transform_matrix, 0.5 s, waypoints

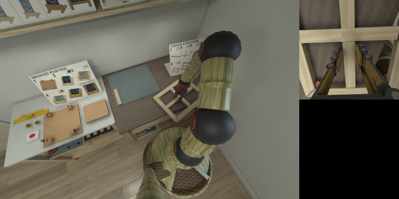R 452 -172 25, 1 -2 -100, -90 -44 0, 29. Base. Camera 40 175 912, 46 -10 -88, -22 -98 0
matrix: 0.444 -0.896 0.012 0.452 -0.896 -0.444 -0.019 -0.172 0.023 -0.002 -1.000 0.025; gripper: 0.029
base: 0.000 0.000 0.000

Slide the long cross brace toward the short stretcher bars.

matrix: 0.445 -0.895 0.011 0.452 -0.895 -0.445 -0.014 -0.173 0.017 -0.003 -1.000 0.026; gripper: 0.018
base: 0.000 0.001 0.000
